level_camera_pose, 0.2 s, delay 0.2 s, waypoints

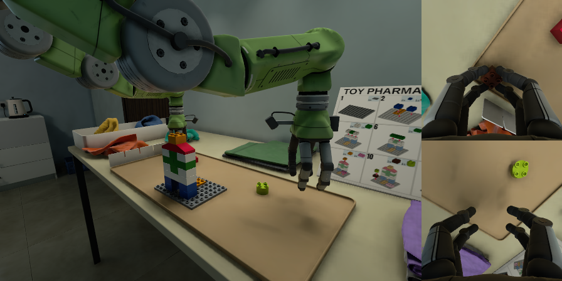R 205 193 422, 0 100 0, 13 0 99, 54, tips 18 -35 146, 18 35 146, -18 35 146, -18 -35 146. L -146 244 866, 0 100 0, -15 0 -99, 11, tips 19 14 147, 18 -13 147, -18 -12 148, -18 14 147. Base. Camera 1031, -1 24 97, 100 3 0
R551548356500600500513500599054t500500500i500500500m500500500r500500500 L464561467500600500485500401011t500500500i500500500m500500500r500500500 B500500500

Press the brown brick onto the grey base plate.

R551548355500600500513500599054 L465557464500600500485500401000t500475487i500537477m500536477r500466480
